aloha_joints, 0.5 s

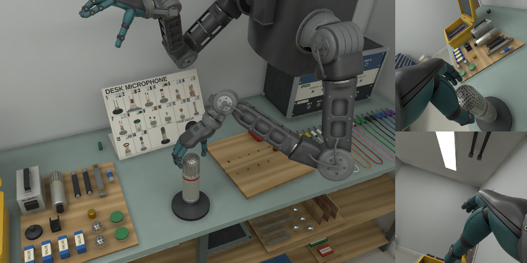R joints 36 15 -29 128 -6 -67 44, 582 -62 629, 76 30 -57, 61 -7 79, 96, tips 15 -12 123, 21 106 124, 4 106 125, -13 107 122. L joints -1 26 -36 131 -5 -87 44, 396 116 241, 0 0 -100, -100 0 0, 74, tips 15 -2 124, 21 -92 125, 4 -91 125, -12 -92 122. Torso joints 602. Base. Camera 734 885 1009, -33 -71 -62, -91 41 2
[-0.017, 0.453, -0.632, 2.292, -0.086, -1.510, 0.764, 0.77, 0.015, -0.002, 0.124, 0.021, -0.092, 0.125, 0.004, -0.091, 0.125, -0.012, -0.092, 0.122, 0.625, 0.262, -0.508, 2.227, -0.104, -1.168, 0.770, 1.00, 0.015, -0.012, 0.123, 0.021, 0.106, 0.124, 0.004, 0.106, 0.125, -0.013, 0.107, 0.122, 0.602, 0.000, 0.000, 0.000]

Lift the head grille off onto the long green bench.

[-0.067, 0.461, -0.652, 2.186, -0.135, -1.364, 0.800, 0.77, 0.015, -0.003, 0.124, 0.021, -0.092, 0.125, 0.004, -0.091, 0.125, -0.013, -0.092, 0.122, 0.625, 0.262, -0.508, 2.227, -0.104, -1.168, 0.770, 1.00, 0.015, -0.012, 0.123, 0.021, 0.106, 0.124, 0.004, 0.106, 0.125, -0.013, 0.107, 0.122, 0.602, 0.000, 0.000, 0.000]
